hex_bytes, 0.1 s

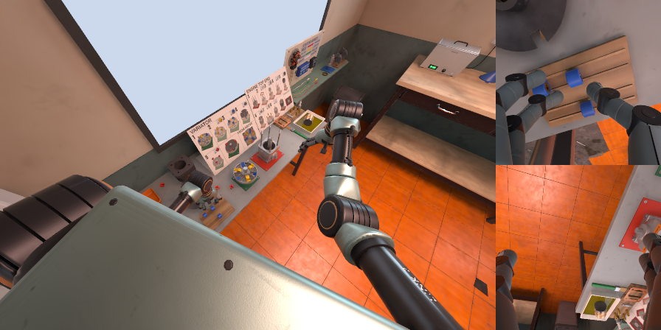R 300 562 434, 2 100 9, -90 -2 44, 126, tips 0 -75 146, 12 74 147, -12 74 147. L -179 788 295, 0 100 0, 93 0 37, 32, tips 0 17 145, 12 -41 146, -12 -23 147. Base. Camera 854, 0 83 56, 100 0 0

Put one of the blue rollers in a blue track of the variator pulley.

8008008008008008000008008008008008008008008008008057F4873800800800BE9800800800800800800800800800800800800
